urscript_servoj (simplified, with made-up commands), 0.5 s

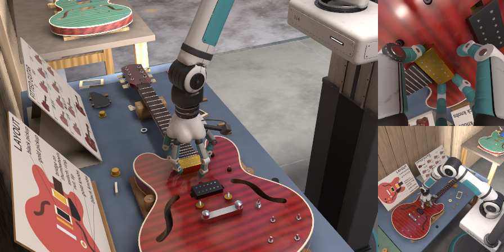R joints -15 53 97 -1 28 16, 597 139 88, 4 0 -100, 100 -1 4, 62, tips 0 -56 147, 53 -17 147, 16 26 150, -16 25 150, -111 -36 130. Torso joints 884. Base. Camera 898 970 802, -29 -77 -56, -93 37 -3
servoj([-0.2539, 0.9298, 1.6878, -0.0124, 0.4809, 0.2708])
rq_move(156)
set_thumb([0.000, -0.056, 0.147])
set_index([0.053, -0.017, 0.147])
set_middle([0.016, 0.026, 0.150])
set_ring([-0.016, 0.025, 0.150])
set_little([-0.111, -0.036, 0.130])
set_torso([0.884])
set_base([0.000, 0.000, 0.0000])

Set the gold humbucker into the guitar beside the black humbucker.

servoj([-0.2539, 0.9476, 1.6789, -0.0130, 0.4716, 0.2713])
rq_move(180)
set_thumb([0.000, -0.046, 0.146])
set_middle([0.016, 0.020, 0.148])
set_ring([-0.016, 0.020, 0.149])
set_little([-0.112, -0.036, 0.130])
set_base([0.000, 0.000, -0.0001])
